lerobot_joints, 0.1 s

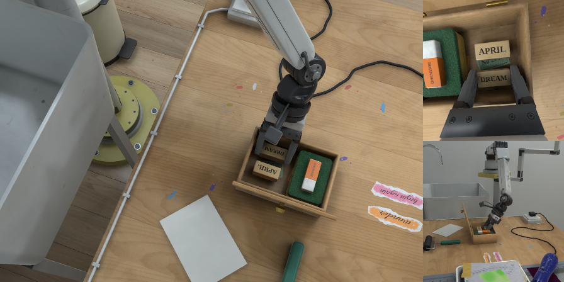R joints -42 76 71 -53 46 -51, 578 276 783, 41 -41 -82, -70 -71 0, 49. Camera 791 47 1600, -33 15 -93, 43 91 0
{"j1.pos": -42.0, "j2.pos": 75.9, "j3.pos": 70.7, "j4.pos": -53.4, "j5.pos": 45.5, "j6.pos": -50.7, "grip.pos": 72}

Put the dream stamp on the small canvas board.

{"j1.pos": -42.0, "j2.pos": 75.4, "j3.pos": 71.2, "j4.pos": -53.3, "j5.pos": 45.6, "j6.pos": -50.8, "grip.pos": 59}
